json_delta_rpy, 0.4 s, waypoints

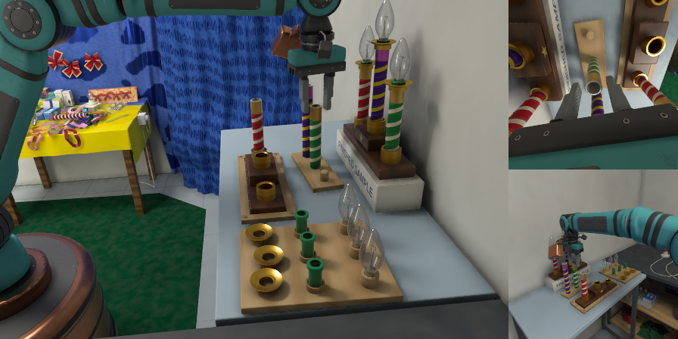R 932 -85 163, 0 0 -100, -98 -18 0, 41. Camera 739 -896 430, 5 89 -45, 99 -9 -6

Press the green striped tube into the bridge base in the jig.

{"arm": {"position": {"x": -0.3, "y": 0.0, "z": -29.1}, "rotation": {"roll": -0.1, "pitch": 0.0, "yaw": -0.7}, "grip": 0.31}}
